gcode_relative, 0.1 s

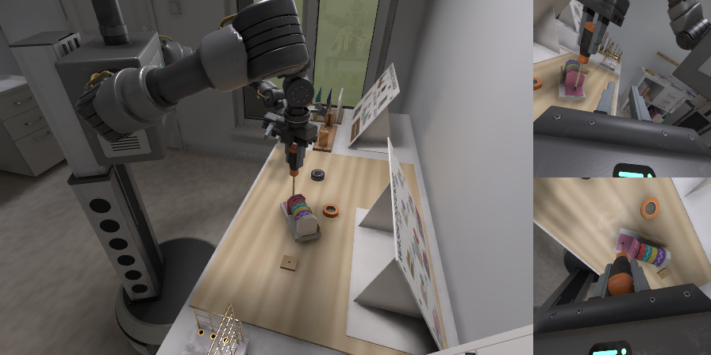R 490 -211 193, 0 0 -100, 56 -83 0, 29. L 456 -42 185, -45 -89 -3, -87 43 25, 26. Base. Camera 295 -887 641, 13 80 -59, 98 -18 -2

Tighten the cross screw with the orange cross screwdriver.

T1 G91 G1 X0.5 Y-0.2 Z0.4 A0.0 B0.0 C13.0 S15.0
